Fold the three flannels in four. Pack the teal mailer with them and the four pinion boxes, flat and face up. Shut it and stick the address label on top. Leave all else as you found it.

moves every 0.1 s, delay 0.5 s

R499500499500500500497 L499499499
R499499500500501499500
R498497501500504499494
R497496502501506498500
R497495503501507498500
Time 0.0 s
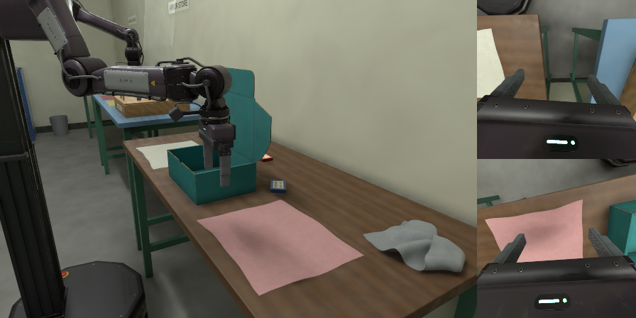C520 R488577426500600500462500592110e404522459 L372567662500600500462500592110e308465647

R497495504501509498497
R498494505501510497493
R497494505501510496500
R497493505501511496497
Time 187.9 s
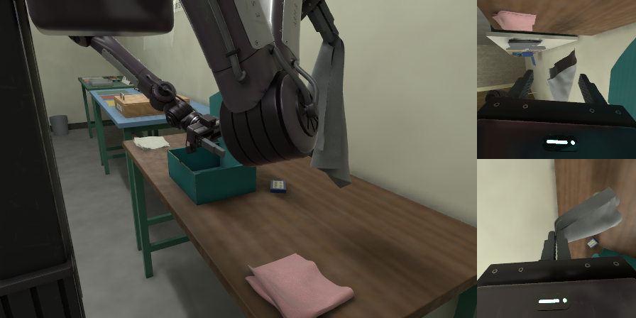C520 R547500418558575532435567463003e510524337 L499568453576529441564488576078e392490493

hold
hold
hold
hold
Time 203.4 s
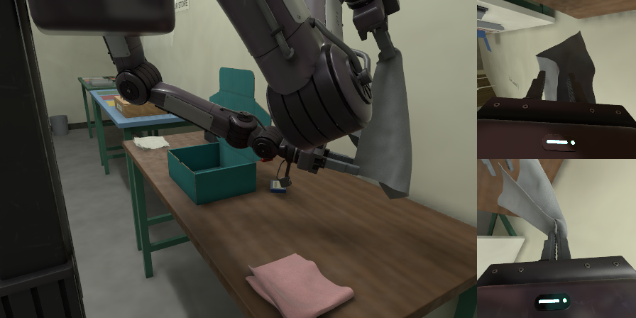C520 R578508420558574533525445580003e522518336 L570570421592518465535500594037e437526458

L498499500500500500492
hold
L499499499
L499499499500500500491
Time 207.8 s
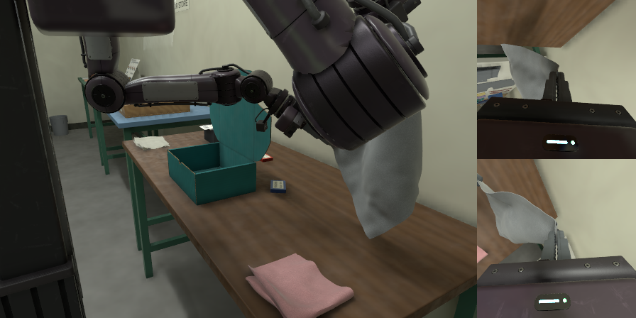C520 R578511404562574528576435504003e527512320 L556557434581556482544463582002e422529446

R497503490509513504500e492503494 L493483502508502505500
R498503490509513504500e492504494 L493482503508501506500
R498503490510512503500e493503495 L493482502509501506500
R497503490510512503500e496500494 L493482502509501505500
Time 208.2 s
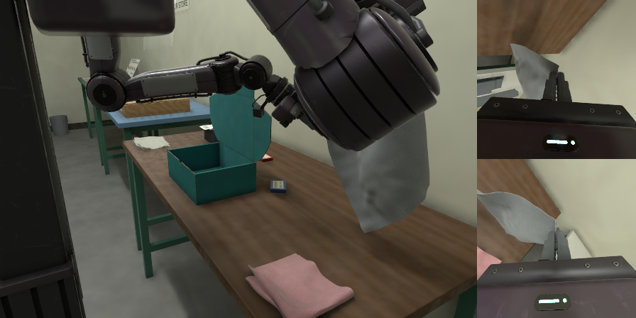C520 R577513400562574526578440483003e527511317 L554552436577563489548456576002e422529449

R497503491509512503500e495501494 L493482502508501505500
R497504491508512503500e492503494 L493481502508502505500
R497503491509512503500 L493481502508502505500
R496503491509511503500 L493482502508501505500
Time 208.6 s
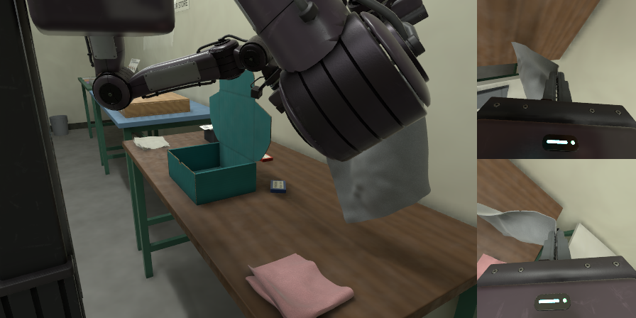C520 R577514396563573525576449460003e523513313 L551545437571570495553451569002e426528452

R497503491508511503500e494502496 L493483502507501505500
R498503492507510503500e491504497 L494484502507501504500
R497502493507509503500e493503498 L495485502507501504500
R497502494506508502500e496501498 L495486502506501504500
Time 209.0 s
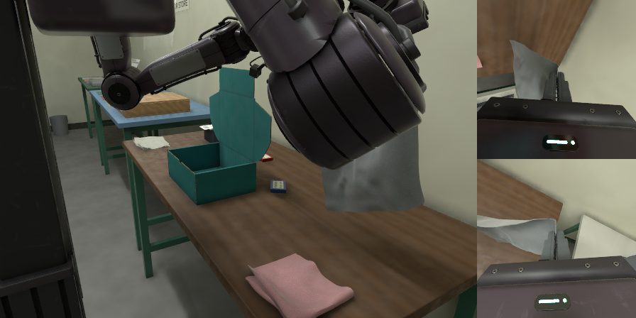C520 R576516392564573524570458442003e520513310 L549538438566575502558447562002e431528452

R497502494505508502500 L495487502505501503500
R498501495505507502500 L495490501504500502500
R498500496504505501500 L496492501503500502500
L497495502
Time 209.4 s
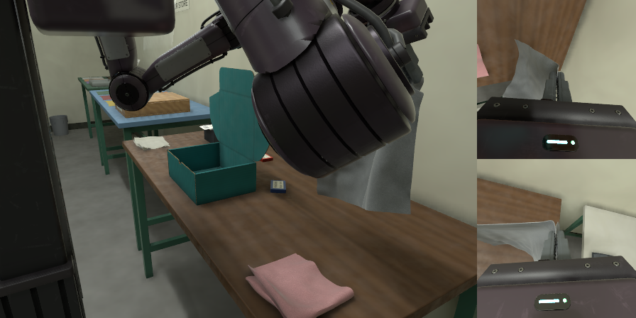C520 R576518387565573523559471424003e517513307 L546529439560579511563444554002e436528449

R498500499500501500500 L497498502501500501500
hold
L498500501
hold
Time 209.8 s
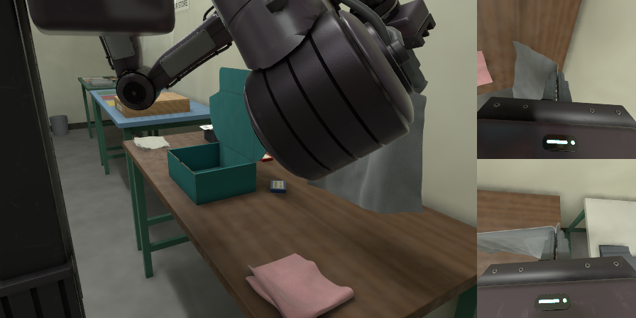C520 R575519385565573522550481416003e516513305 L544524439557581517566443548002e441527448

hold
hold
hold
hold
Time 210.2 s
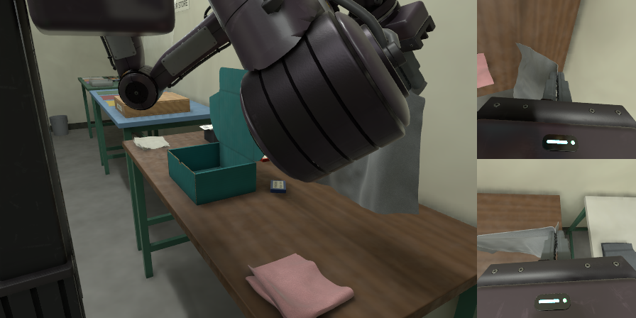C520 R575519384565573522548483414003e515513305 L544523439555581518568443547002e442527447

hold
hold
hold
hold
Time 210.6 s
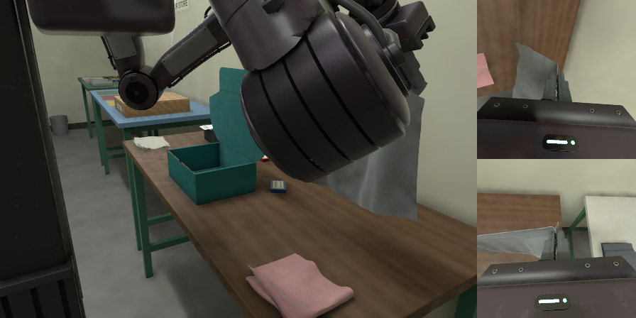C520 R575519384565573522548483414003e515513305 L544523439555581518568443547002e442527447

hold
hold
hold
hold
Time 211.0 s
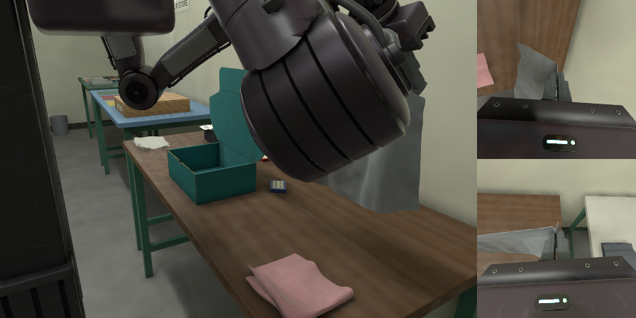C520 R575519384565573522548483414003e515513305 L544523439555581518568443547002e442527447

hold
hold
hold
hold
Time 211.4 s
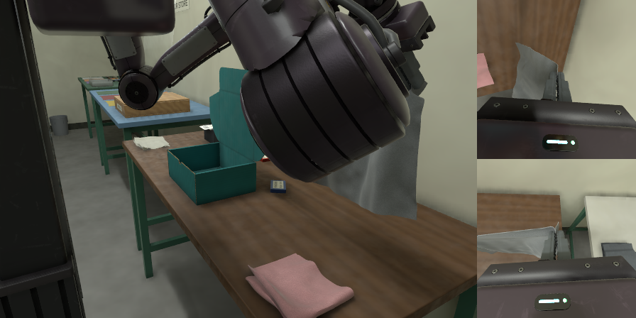C520 R575519384565573522548483414003e515513305 L544523439555581518568443547002e442527447

hold
hold
hold
hold
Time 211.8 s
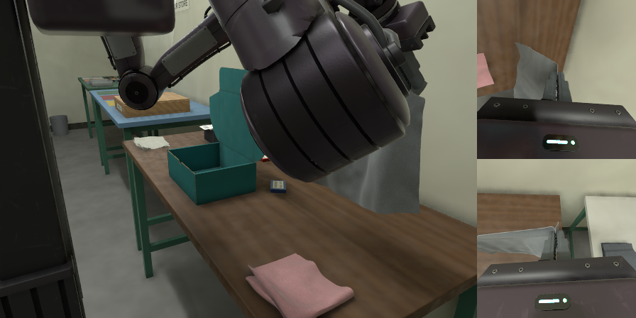C520 R575519384565573522548483414003e515513305 L544523439555581518568443547002e442527447

hold
hold
hold
hold
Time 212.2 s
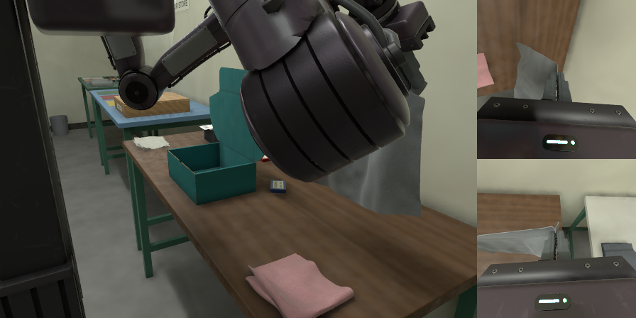C520 R575519384565573522548483414003e515513305 L544523439555581518568443547002e442527447

hold
hold
hold
Le498499509
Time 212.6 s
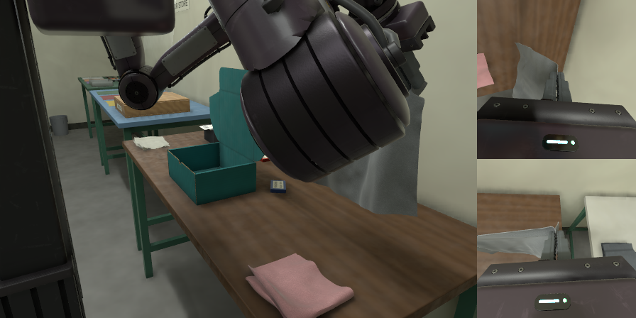C520 R575519384565573522548483414003e515513305 L544523439555581518568443547002e442527447

Le497498514
Le498498513
L497499501
R496498497 L494499499501500500500e498499508
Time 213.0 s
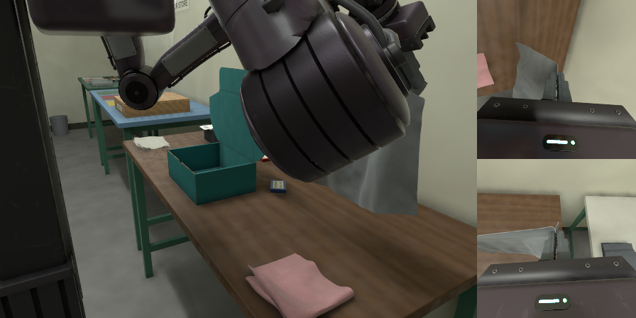C520 R575519384565573522548483414003e515513305 L544523439555581518568443547002e442527447

R491498495 L491499496e497499508
R488498493 L488497495502500501500
R486497492499501501500 L485497493502500501500
R485497491 L484497493502500501500
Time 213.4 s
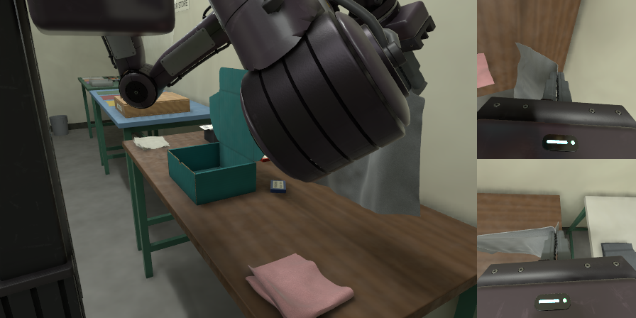C520 R575519384565573522548483414003e515513305 L544523439555581518568443547002e441527451

R486498492 L485498494502500501500
R488498494 L487498495502500501500e498498508
R490498495 L489499497e499498507
R494499497499500500500 L494499498e500499502
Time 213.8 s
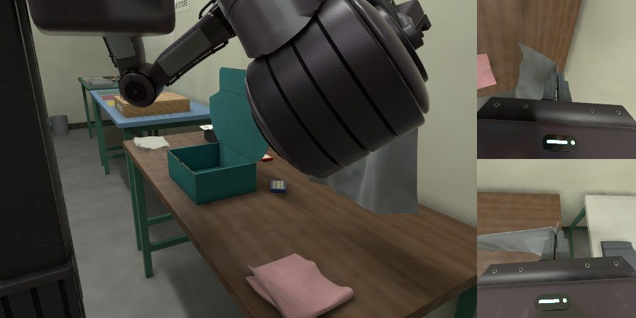C520 R572519383565573522548483414003e516510301 L541522438555581519568443546002e440526454

Le501500500
L498500501
hold
hold
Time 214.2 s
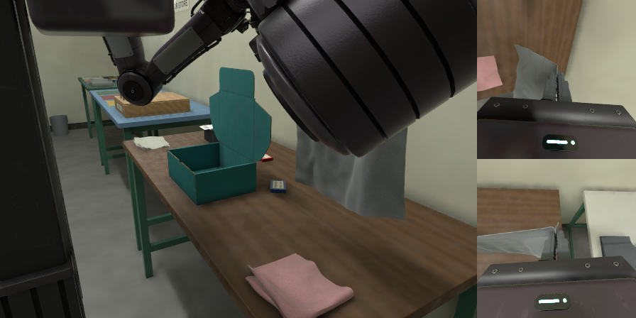C520 R566518380564574521548483414003e518504294 L535521435554581522569442544002e439526457

hold
R499502500 L498504501
R499509500e498513503 L498510501e500509500
R499517500e499521502 L498517501e501518499
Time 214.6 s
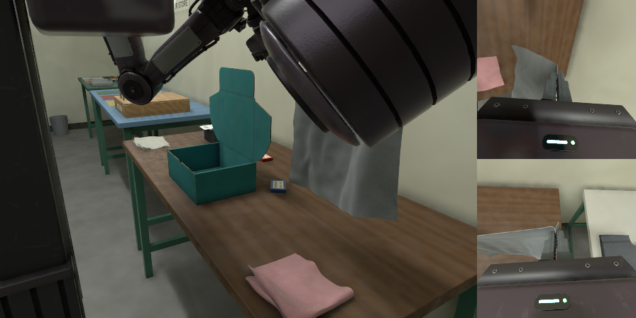C520 R565518379564574521548483414003e518503293 L534521434554581522569443544002e439526458

R499522500e500524502 L498522501e500522500
R499525500e497525503 L499526501e498521502
R499524499e498524502 L498525501e499520501
R499521499e500522502 L497522501e500520500
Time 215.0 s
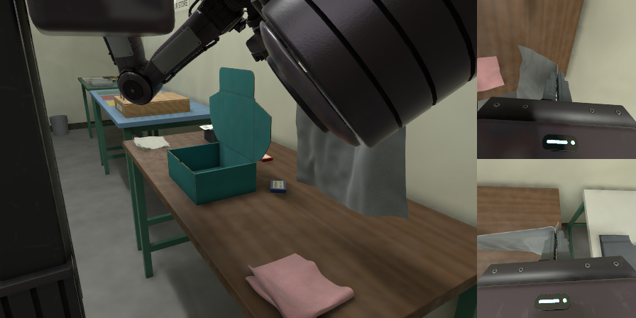C520 R565518379564574521548483414003e518503293 L534521434554581522569443544002e438525459

R498519500e501521502 L498520501e501520499
R499518500e501521502 L498519501e501520499
R499518500e501521502 L498519501e501520499
R499519500e501521502 L498520501e501520500
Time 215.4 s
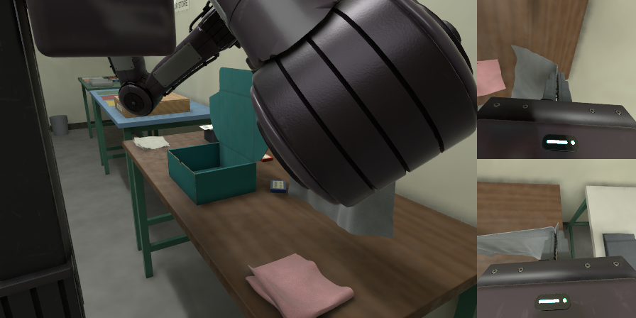C520 R565528379564574521548483414003e516513293 L534531434554581522569443544002e438534459

R499519499e501521502 L498520501e501520500
R499517499e502520502 L498518501e502521498
R499512500e505517501 L498513501e504520496
R499506500e504509501 L499506501e504512497
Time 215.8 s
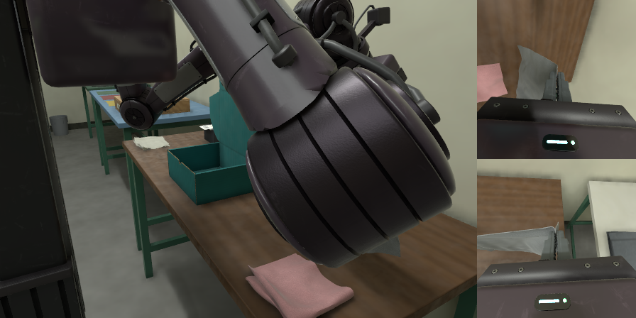C520 R565538379564574521548482414003e516522293 L534541434554581522569443544002e438543459

Re502503502 L499501501
hold
hold
hold
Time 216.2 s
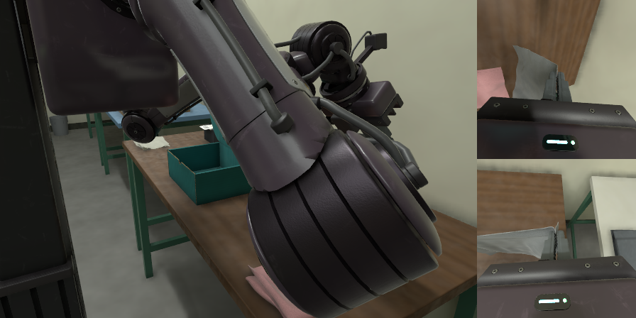C520 R565546379564574521548483414003e516531293 L534549434554581522569443544002e438553459

hold
hold
hold
hold
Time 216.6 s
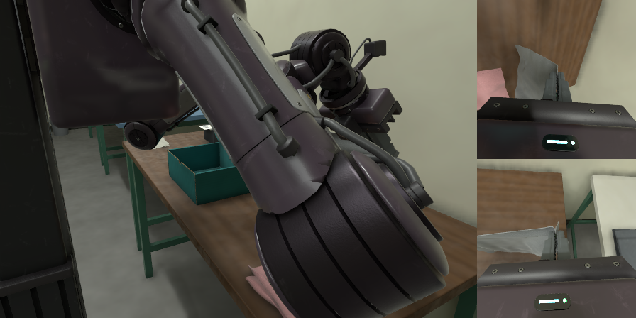C520 R565548379564574521548483414003e518533293 L534551434554581522569443544002e439556458

hold
R503502502 L502503504
R507505505 L506507507500500501500
R511508507499500501500 L509510509
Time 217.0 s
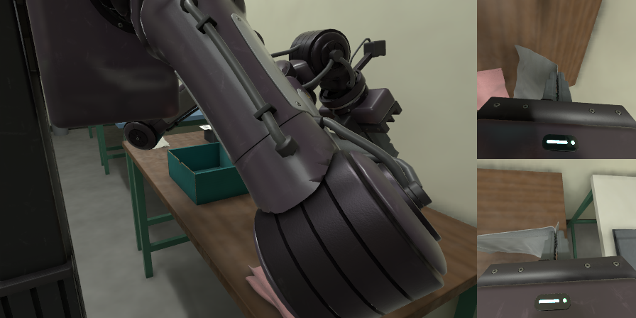C520 R565548379564574521548483414003e517533293 L534551434554581522569443544002e439556458

R513511508 L511512510
R514512509 L512513511500499501500
R514512509499501500500e481525526 L512514511
R514513508499501501500e478526530 L513515510500500501500
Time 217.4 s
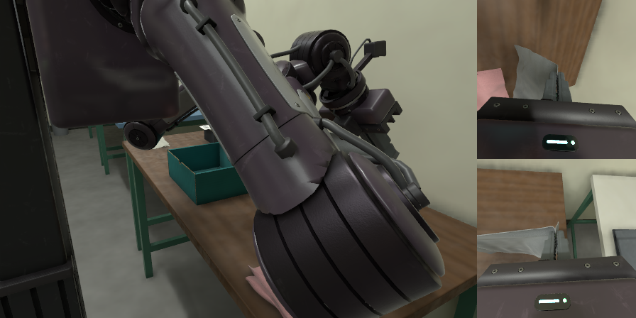C520 R565549379564574521548483414003e517534293 L535551434554581522569443544002e439556458

R514515508500501501500 L512516510500500502500
R515516508500501501500 L512518510500500502500
R515518508499501502500 L513519510501500503500
R515520508499501502500 L513520510501500503500
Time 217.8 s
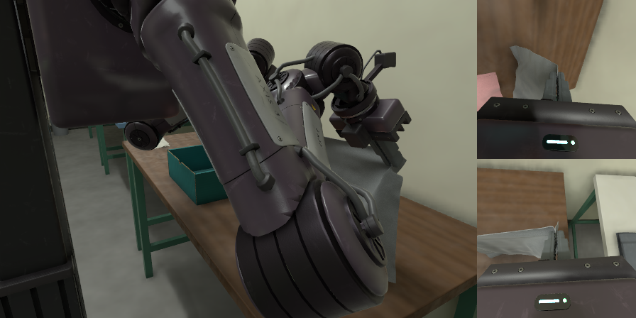C520 R571553383563575520549483414003e514543302 L540556438552582522570444545002e440556457

R515521508500501502500 L513521510501500503500
R514522508500501503500 L513523510501500503500
R515522508500501503500 L513523510501500503500
R516522508500500502500 L513522510500500504500
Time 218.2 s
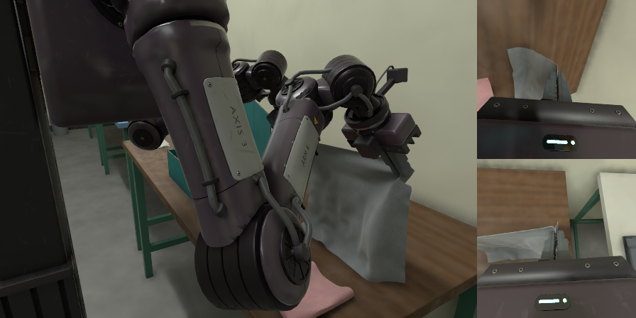C520 R578560387561577520548484414003e503553316 L547563442550584521571446545002e442555456

R516523508499500503500 L513523510500500504500
R515522508499501503500 L513522510501499503500
R515522508500501503500 L513522509501499502500
R516522508500501503500e506496518 L513522510500500502500
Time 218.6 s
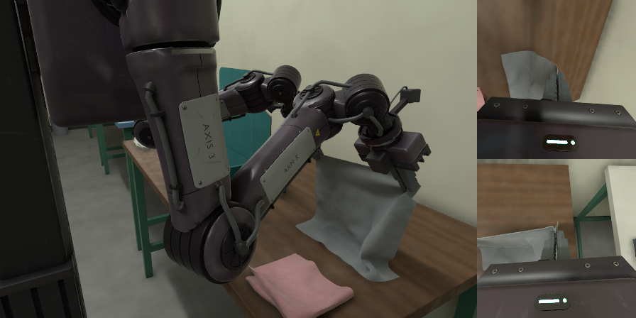C520 R585570391557580519548486413003e491559336 L553573445546586522574449544002e446554457

R516523509500501503500e511497510 L513522510
R518524509500500503500e515496510 L514523510499500501500
R519525509501500504500e518494511 L515524511499500502500
R519525510501501504500e521493511 L515524511
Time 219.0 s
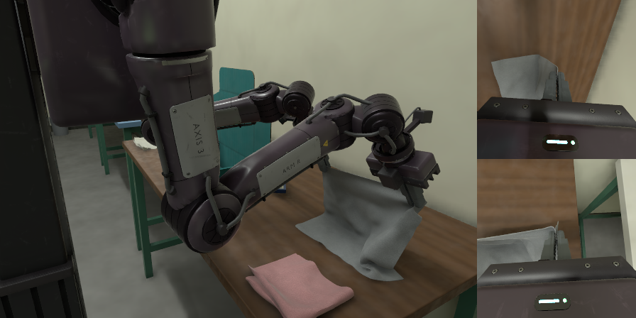C520 R592580395552583519549489413003e488558350 L560583449541588523577453544002e451553456

R518526510500501504500e523492512 L515524511500499501500
R518525509500500504500e524490514 L513523511499499502500
R517523509501500504500e524487514 L512521511
R515521508501501503500e524486515 L511520509500500501500
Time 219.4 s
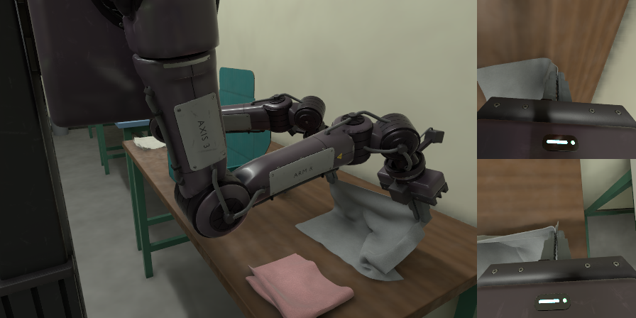C520 R599591399548586519549492413003e492557357 L567593453539589522578455544002e456551456

R514518506500501503500 L510518509500500501500
R511514505500500503500 L508515508
R509511504500500502500 L505511506
L501506504
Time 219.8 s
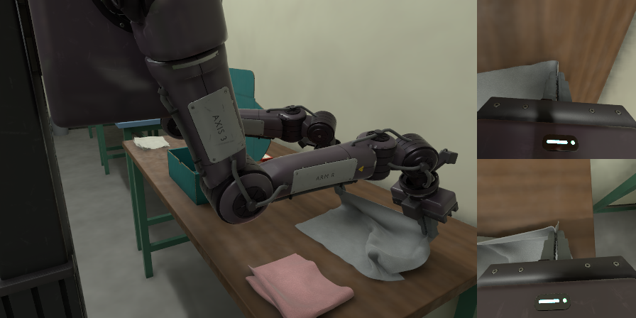C520 R608603403541589519549496413003e501553361 L574603457537591521579458544002e464547455

R501500499
hold
hold
hold
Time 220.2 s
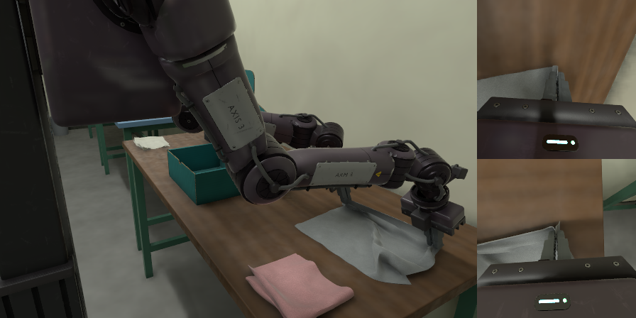C520 R614612407536591520549500413003e510548366 L580611460536591520580459545002e471542454

R500500499
R500501499
R500502499
R500502498500500500506 L497501502500500501510
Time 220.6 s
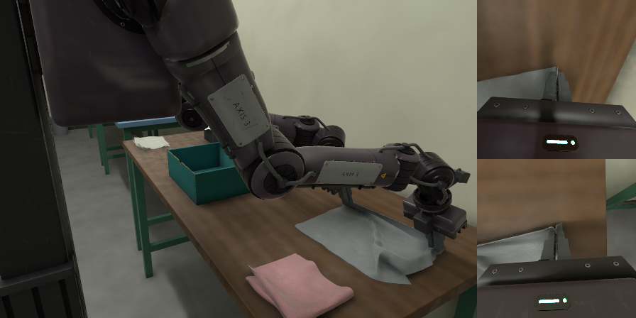C520 R615613408535592520549500413003e512547367 L581612460536591520580459545002e473541453

R500501497 L498501502500500501506
R501501496500501500512 L499500502500499500508
R501501496
R500501497499500500518 L499499501500500500505
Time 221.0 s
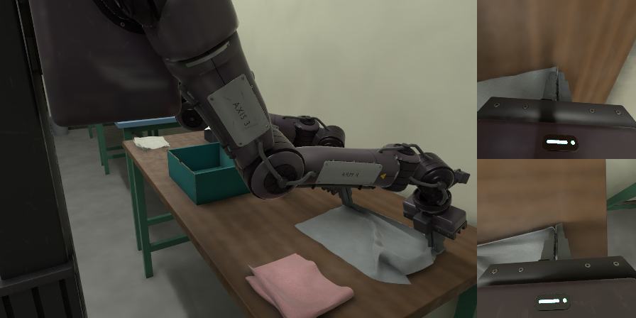C520 R615614408535591520549500413003e512547367 L581613460536591520580459545002e473541453

R500501496 L500499501
R500501496500499500506 L501499501
R500501497 L502499501
R500501497500500500506 L504499502
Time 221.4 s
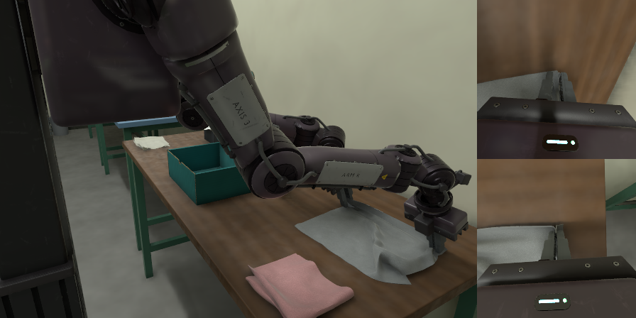C520 R615614407535591520548500413003e512547367 L581613461535591520580460545010e473541453

R500501497 L507499505
R500501497500500500506 L509499506
R501501496 L511499506
R501501496500500500506 L510499506
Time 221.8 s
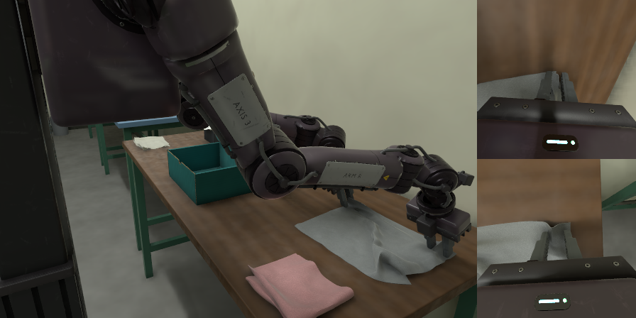C520 R616614406536591520549500413027e512547366 L581613462535592520580460545015e474540453

R500501496 L508498505
R499501497 L505497504500500500503
R499497498 L501494501
R498492498 L497489500500500500507
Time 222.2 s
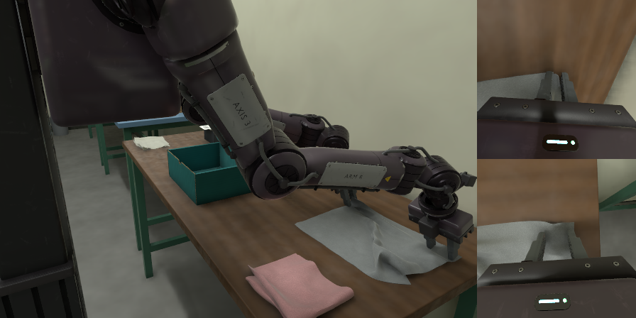C520 R617614405536591520548500412038e513547366 L585613463535592520580460545015e478537452

R497485499 L495484499
R496482499 L494483500500500499508
R496483499 L495483499
R496485499 L496484499
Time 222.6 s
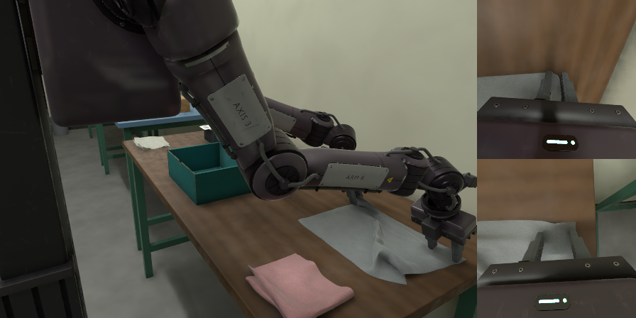C520 R618614403536591520548500412044e513547366 L589613466535592520580460545015e486529450

R496488499499499501500 L496486498
R496489498499498500500 L495488497500500501503
R495490497499496500500 L493489496499500502500
R493490497498494500500 L491489495
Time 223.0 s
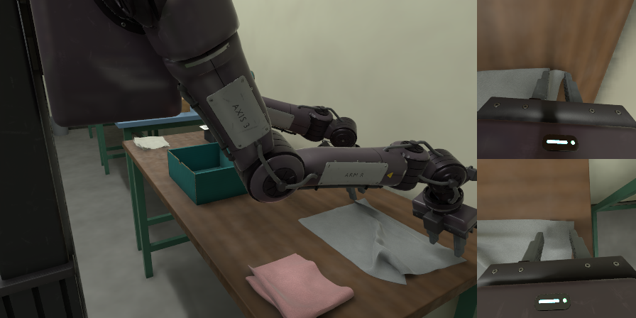C520 R617609402536591520548500412044e511548365 L589607466535591520580459545025e482533453

R493490497498493500500 L489489494499500502500
R493490497498492500500 L488489494498500503503
R493491497497491500500 L488490493498500503500
R492491496496489500500 L488491491498500503500
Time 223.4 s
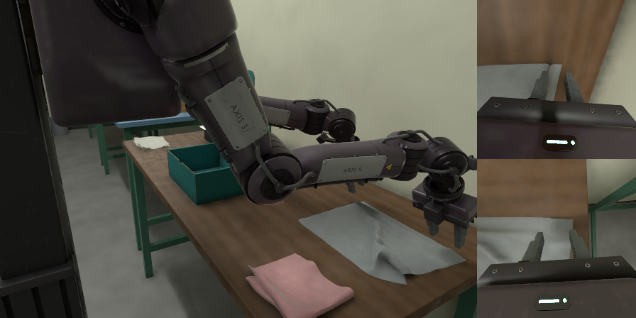C520 R616604402535591520550499413044e510548365 L588602465535592520580460545028e479536454

R491491496496487501500 L486491490498500504500
R491491496496487501500 L485490490498500504504
R491491496496486500500 L485491490498500504500
R490492496496485500500 L485491490497500505500
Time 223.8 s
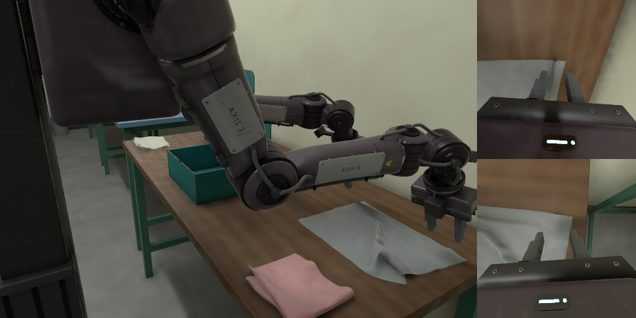C520 R613600401533592521558497419044e509550363 L584597462532593518581464546031e476538454

R490492496495484500500 L485492490497500505500
R490492495495484500500 L485492490498500504503
R489493495495484501500 L485492490498500504500
R489493495495483501500 L485492490497500504500
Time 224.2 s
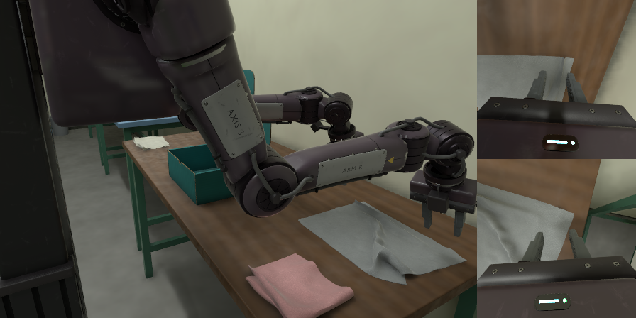C520 R610596399529594520572493431044e508551360 L578593458527595515583469547035e473541452

R490492496495483500500 L486493490497500505500
R491493496495484500500 L487494491498500504500
R494496497497490501500 L492496494499500502500
R497498499 Le499501498
